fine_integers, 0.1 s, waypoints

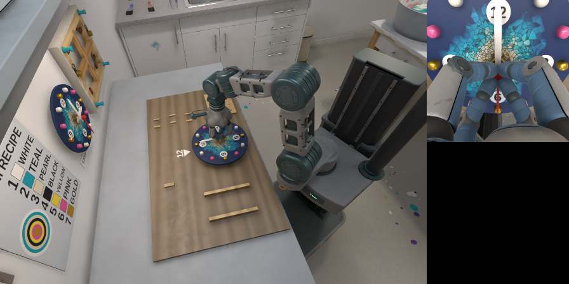R 314 -318 90, 0 0 -100, -93 -37 0, 8, tips 0 -13 157, 14 0 157, 0 14 156, -14 0 157. Base. Camera 678 224 839, -33 -54 -77, -81 58 -6
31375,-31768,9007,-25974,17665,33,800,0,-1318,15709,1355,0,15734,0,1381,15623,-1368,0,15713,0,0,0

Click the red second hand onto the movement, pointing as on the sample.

31374,-31756,8908,-25972,17662,16,1086,0,-1539,15723,1575,0,15750,0,1604,15638,-1591,0,15731,-5,0,1
